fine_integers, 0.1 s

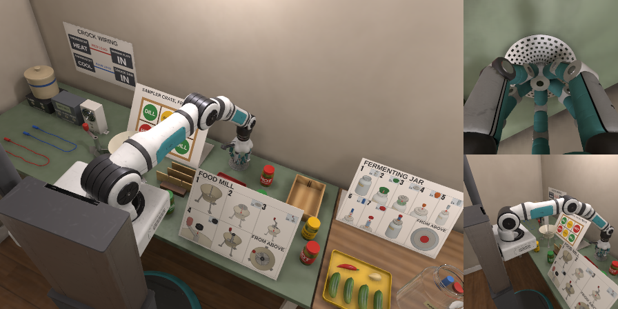R 716 -199 810, 0 0 -100, 99 -17 0, 18, tips 0 -18 146, 17 -5 147, 9 13 147, -10 14 146, -17 -6 147. Base. Camera -347 -399 1924, 69 16 -71, 32 -94 10
71637,-19851,80955,24003,20267,-8,1795,0,-1803,14636,1653,-474,14689,942,1312,14669,-973,1363,14620,-1712,-552,14686,0,0,0

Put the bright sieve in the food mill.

71656,-19829,82336,24000,20263,-3,347,0,-866,14161,270,-166,13983,165,150,13925,-313,384,13992,-317,-100,13922,-21,-14,1
